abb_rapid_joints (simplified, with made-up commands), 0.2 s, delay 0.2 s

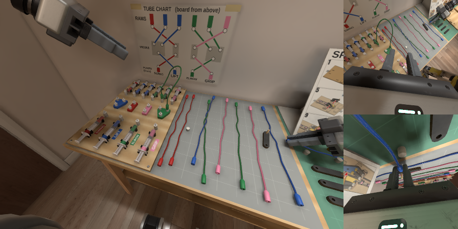R joints 103 76 -120 92 -46 56 104, 456 -330 24, 21 61 -76, -95 32 -1, 12. L joints 122 77 -87 120 -60 68 -6, 396 200 292, 43 -60 -67, -82 -57 -1, 30. Torso joints 301. Base. Head 13 43. Camera 121 18 379, 71 16 -68, 22 -98 0
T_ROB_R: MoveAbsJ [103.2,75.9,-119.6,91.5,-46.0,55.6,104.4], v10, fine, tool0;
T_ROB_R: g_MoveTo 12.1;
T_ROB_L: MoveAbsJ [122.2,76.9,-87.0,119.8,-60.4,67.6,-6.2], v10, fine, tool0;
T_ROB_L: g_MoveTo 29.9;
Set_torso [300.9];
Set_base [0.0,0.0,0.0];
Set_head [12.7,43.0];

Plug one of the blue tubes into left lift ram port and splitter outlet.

T_ROB_R: MoveAbsJ [113.1,74.2,-117.2,90.3,-52.9,70.4,111.2], v300, fine, tool0;
T_ROB_R: g_MoveTo 0.0;
T_ROB_L: MoveAbsJ [122.1,77.0,-87.1,119.9,-60.4,67.5,-6.3], v10, fine, tool0;
Set_torso [301.8];
